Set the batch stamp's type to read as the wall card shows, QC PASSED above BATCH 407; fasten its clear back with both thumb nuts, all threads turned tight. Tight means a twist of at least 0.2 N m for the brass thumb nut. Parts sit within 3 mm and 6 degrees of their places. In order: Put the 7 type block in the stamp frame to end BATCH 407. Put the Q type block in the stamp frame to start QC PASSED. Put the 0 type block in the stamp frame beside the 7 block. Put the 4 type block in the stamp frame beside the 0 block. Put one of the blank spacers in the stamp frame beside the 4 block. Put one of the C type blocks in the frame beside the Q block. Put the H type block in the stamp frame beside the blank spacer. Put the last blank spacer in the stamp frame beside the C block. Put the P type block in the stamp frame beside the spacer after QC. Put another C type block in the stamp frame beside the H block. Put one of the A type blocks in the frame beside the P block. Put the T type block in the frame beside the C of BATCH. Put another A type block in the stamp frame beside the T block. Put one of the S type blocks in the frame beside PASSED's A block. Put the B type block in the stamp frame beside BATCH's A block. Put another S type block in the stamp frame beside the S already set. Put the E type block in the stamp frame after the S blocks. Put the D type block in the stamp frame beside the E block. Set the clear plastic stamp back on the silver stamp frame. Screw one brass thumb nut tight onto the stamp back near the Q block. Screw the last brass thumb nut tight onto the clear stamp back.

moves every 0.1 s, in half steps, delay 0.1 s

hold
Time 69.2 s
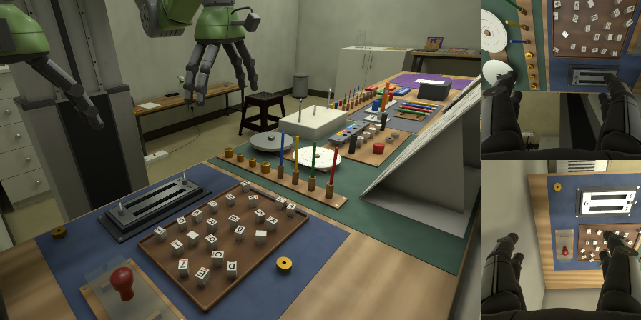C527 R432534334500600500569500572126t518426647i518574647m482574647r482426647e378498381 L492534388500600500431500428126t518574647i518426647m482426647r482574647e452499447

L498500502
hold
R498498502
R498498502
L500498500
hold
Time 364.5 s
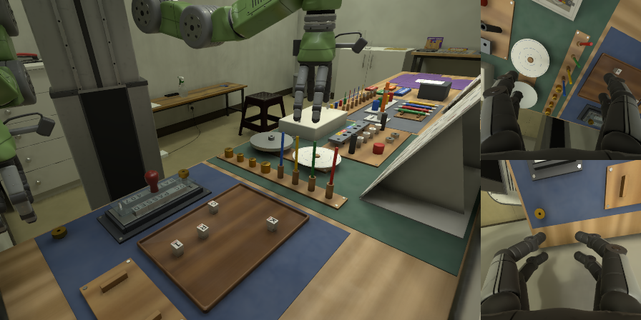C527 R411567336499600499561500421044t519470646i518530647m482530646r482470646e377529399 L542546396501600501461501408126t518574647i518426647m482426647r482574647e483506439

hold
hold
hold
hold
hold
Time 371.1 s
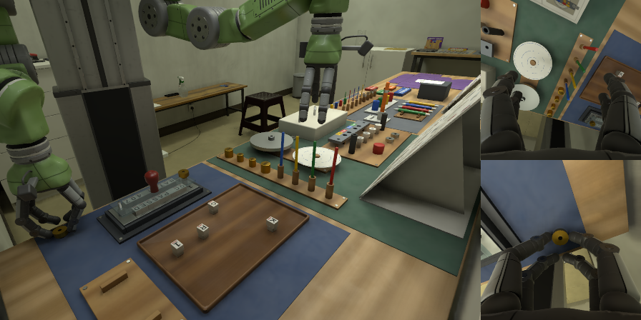C527 R409591356500600500408500460024t519480646i518520646m482510643r482490643e364523418 L544547397500600500461500408126t518574647i518426647m482426647r482574647e483506440

Ri500501500m500508502r500493502
Rm500508503r500492503
Rm500507502r500494502
R498500504r500496501
R498502504500500498500m500503501r500497501
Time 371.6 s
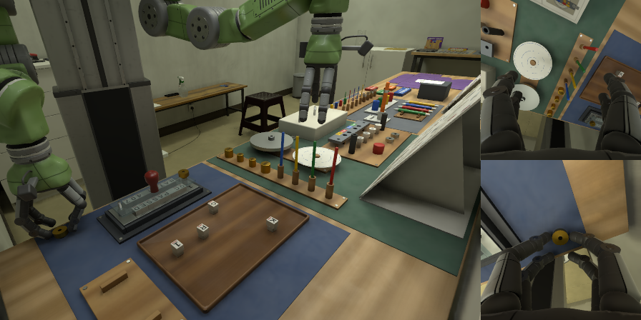C527 R409591356500600500408500460027t519478646i518521647m482519646r482481646e364523418 L544547397500600500461500408126t518574647i518426647m482426647r482574647e483506440

hold
hold
hold
Rt500504500i500495500m500495500r500505500
hold
Rt500504500i500495500m500495500r500505500
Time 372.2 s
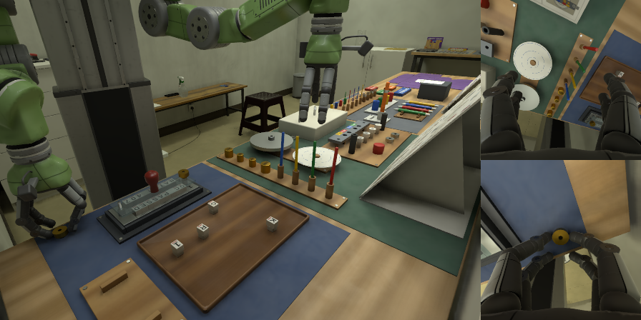C527 R409591356500600500408500460023t519480646i518520647m482520647r482480646e364523419 L544547397500600500461500408126t518574647i518426647m482426647r482574647e483506439

Rt500504499i500493498m500494498r500506498
Rt500515493i500477489m500479490r500521490
Rt500526487i500463479m500467481r500533481
Rt500528485i500461476m500469481r500530481
Rt500529485i500460476r500526484
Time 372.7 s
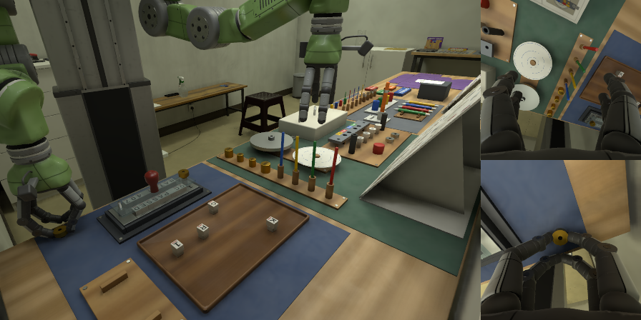C527 R409591356500600500408500460018t519483646i518516646m482505641r482495641e364523419 L544547397500600500461500408126t518574647i518426647m482426647r482574647e483506439

R498498502
Rm500475484
Rt500527486i500461477m500475485r500525485
R500492500t500526487i500462479m500476486r500523486
R500478500
R498460502t500525488i500464480m500478487r500522487
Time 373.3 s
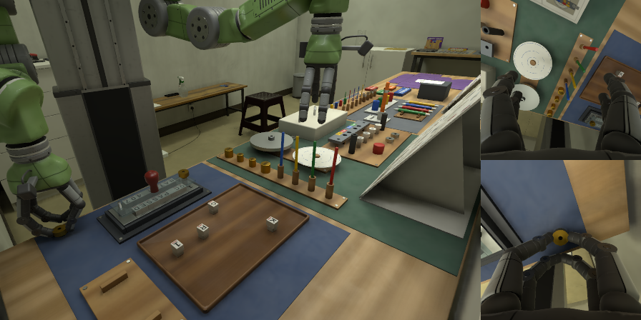C527 R409590356500600500408500460017t519483645i518517646m482505642r482495642e364523419 L544547397500600500461500408126t518574647i518426647m482426647r482574647e483506440

R498442502t500524488r500521487
R506436504500490500500t500524489i500465481m500479488r500521488
R522438507500476500500t500523489i500466482m500480488r500520488
R546456514500452500500
R571476518500426502500
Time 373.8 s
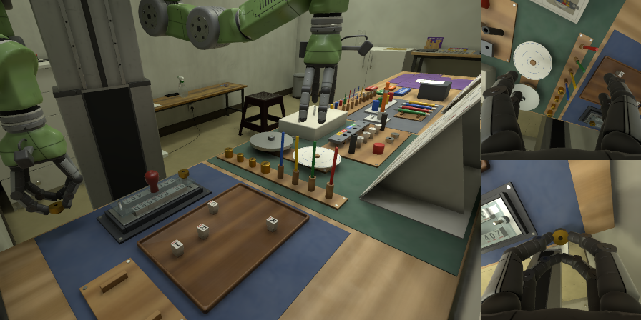C527 R411577357501600500412500453017t519483646i518517646m482505642r482495642e364519418 L544547398500600500461500408126t518574647i518426647m482426647r482574647e483506440

R587492521500410502500m500480489r500519489
R589496521502408500500t500523490
R573498518502424498500
R548500512500448498500
R524504507500474498500t500522489i500468483m500481489
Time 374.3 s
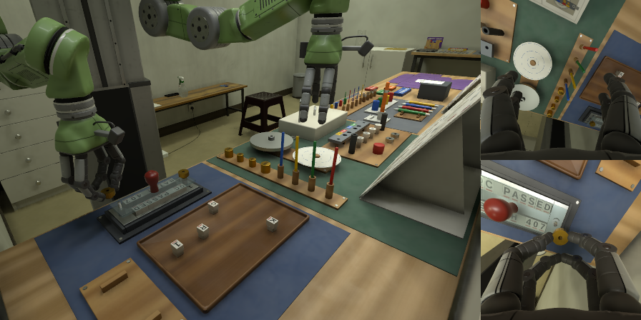C527 R432574362499600500467500406018t519483646i518517646m482505642r482495642e370517408 L544547397500600500461500408126t518574647i518426647m482426647r482574647e483506439

R508508504500490498500t500521490i500469484m500483490r500517490
R500508502t500520491i500470485m500484491r500516491
R498508500r500516492
Ri500471486
R498502500
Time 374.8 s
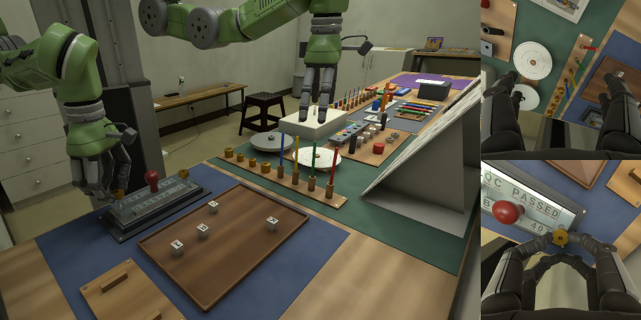C527 R434576362500600500475500403018t519483646i518517646m482505642r482495642e371518407 L544547398500600500461500408126t518574647i518426647m482426647r482574647e483506440

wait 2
Rt500519492m500485492r500515492
R498502502
R498506500
R498508500i500472487m500486492
R498508500i500473487r500514492
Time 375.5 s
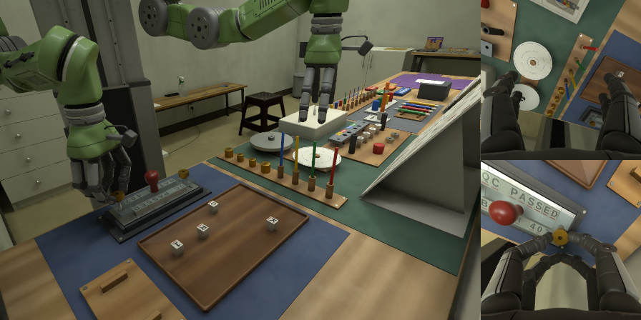C527 R434577362500600500474500403018t519483646i518517646m482505642r482495642e371518407 L544547398500600500461500408126t518574647i518426647m482426647r482574647e483506440

R498508502m500486493
R498508502t500519492i500473488r500514493
R498508500
R498508500
hold
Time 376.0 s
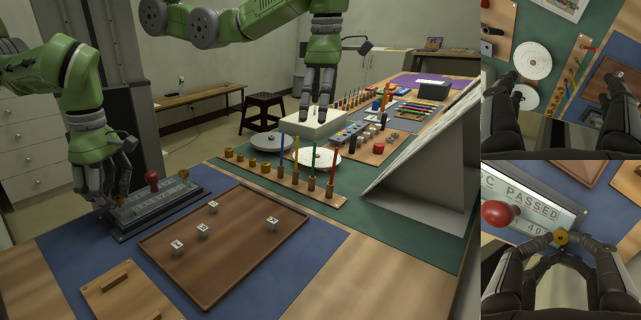C527 R434580362500600500474500403018t519483646i518517646m482505642r482495642e371519407 L544547397500600500461500408126t518574647i518426647m482426647r482574647e483506440

R498502502t500517492i500474488m500487493r500513493
hold
Rt500517493i500475489m500488494r500512494
Ri500474488m500487493r500513493
Rt500518492i500473487
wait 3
R498500504500520500500
R500500508500544500500
R504500512500578500500
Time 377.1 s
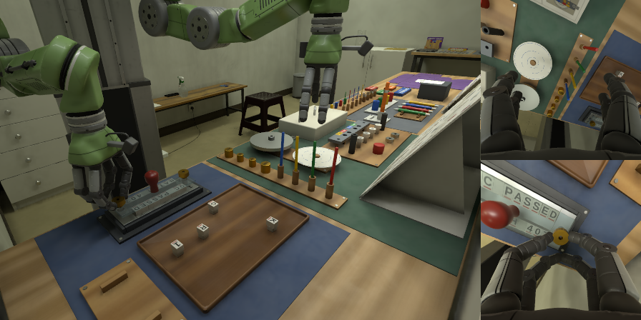C527 R434580362500600500473500404018t519483646i518517646m482505642r482495642e371520407 L544547397500600500461500408126t518574647i518426647m482426647r482574647e483506440

R508500514500604500500
R512500512500620500500
R514500510500624500500
R516500507500624498500
R516500503500624498500
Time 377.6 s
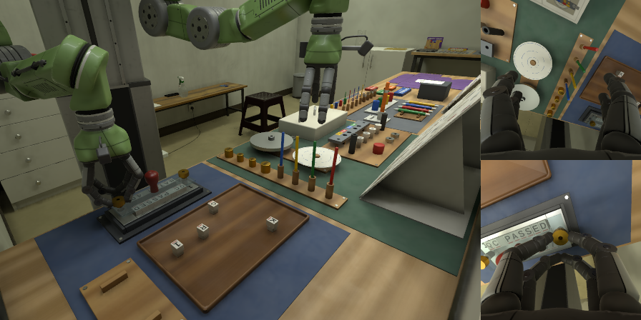C527 R437580365500600500407500463018t518483646i518517646m482505642r482494642e372524406 L544547398500600500461500408126t518574647i518426647m482426647r482574647e483506440

R516500499500624500500
R516500495500624500500
R512500490500624500500
R510500488500624500500
R507500484500624500500m500486492r500514492
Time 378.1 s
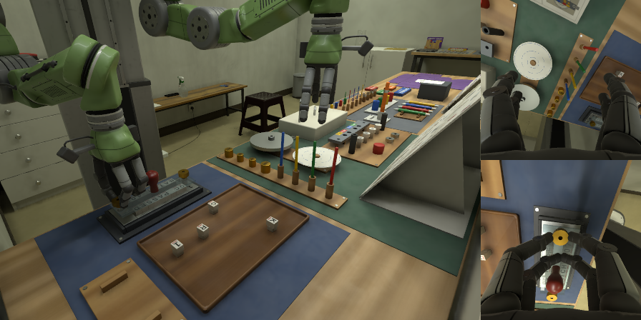C527 R441580364500600500425500566018t518483646i518517646m482505642r482494642e376528404 L544547398500600500461500408126t518574647i518426647m482426647r482574647e483506440

R505500484500624500500t500519492i500473487
R499500482500624498500
R495500482500624498500
R491500484500624500500
R488500486500624500500
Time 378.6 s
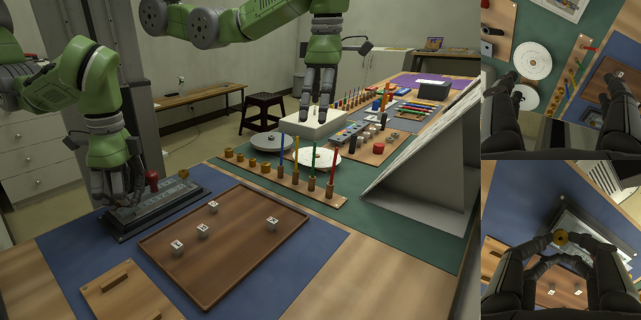C527 R443580360500600500524499597018t518483646i518517646m482505642r482495642e379532402 L544547397500600500461500408126t518574647i518426647m482426647r482574647e483506440

R484500487500624500500
R482500491500624500500
R480500495500624500500
R478498499500624500500
R478498503500624500500
